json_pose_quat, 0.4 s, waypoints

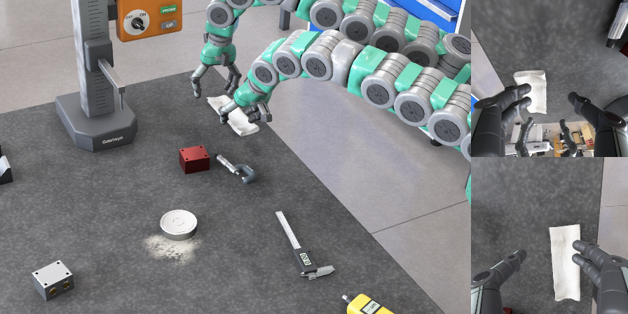R 785 -493 57, 9 -3 -100, -89 -45 -6, 71, tips 0 -44 145, 12 43 147, -12 43 146. L 723 -370 57, 30 -39 -87, 88 46 10, 56, tips 0 37 146, 12 -36 147, -12 -36 147. Camera 776 1209 1115, -3 -80 -60, -100 1 4
{"right": {"position": [0.785, -0.493, 0.057], "rotation": [0.009, -0.851, 0.523, -0.047], "gripper": 0.071, "thumb": [0.000, -0.044, 0.145], "index": [0.012, 0.043, 0.147], "middle": [-0.012, 0.043, 0.146]}, "left": {"position": [0.723, -0.370, 0.057], "rotation": [0.237, 0.513, 0.820, -0.090], "gripper": 0.056, "thumb": [0.000, 0.037, 0.146], "index": [0.012, -0.036, 0.147], "middle": [-0.012, -0.036, 0.147]}}

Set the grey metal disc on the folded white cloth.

{"right": {"position": [0.745, -0.468, 0.091], "rotation": [0.000, -0.852, 0.524, -0.002], "index": [0.012, 0.043, 0.146]}, "left": {"position": [0.642, -0.262, 0.105], "rotation": [0.215, 0.514, 0.830, -0.013], "index": [0.012, -0.037, 0.146]}}
